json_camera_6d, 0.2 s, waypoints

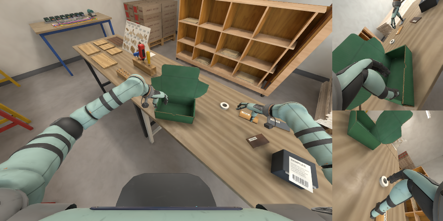R 450 20 637, 6 46 89, -51 -75 42, 81, tips 12 -8 104, 18 85 106, 4 86 105. L -29 -31 614, 5 60 80, -86 43 -28, 44, tips 12 -11 105, 17 -67 105, 4 -68 105. Base. Head 0 49. Camera 608, 0 -62 -78
{"right": {"position": [0.450, 0.020, 0.637], "rotation": [-0.856, 0.481, -0.187, -0.513, -0.749, 0.421], "gripper": 0.081, "thumb": [0.012, -0.008, 0.104], "index": [0.018, 0.085, 0.106], "middle": [0.004, 0.086, 0.105]}, "left": {"position": [-0.029, -0.031, 0.614], "rotation": [0.511, 0.672, -0.536, -0.858, 0.433, -0.276], "gripper": 0.044, "thumb": [0.012, -0.011, 0.105], "index": [0.017, -0.067, 0.105], "middle": [0.004, -0.068, 0.105]}, "base": [0.000, 0.000, 0.000], "head": [0.001, 0.854]}

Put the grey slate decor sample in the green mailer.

{"right": {"position": [0.600, 0.034, 0.638], "rotation": [-0.997, -0.015, 0.075, 0.055, -0.828, 0.559], "gripper": 0.081, "thumb": [0.013, -0.008, 0.104], "index": [0.018, 0.086, 0.106], "middle": [0.004, 0.087, 0.105]}, "left": {"position": [-0.029, -0.031, 0.614], "rotation": [0.513, 0.670, -0.537, -0.857, 0.437, -0.274], "gripper": 0.043, "thumb": [0.012, -0.011, 0.105], "index": [0.017, -0.067, 0.105], "middle": [0.004, -0.069, 0.105]}, "base": [0.000, 0.000, 0.001], "head": [0.002, 0.854]}
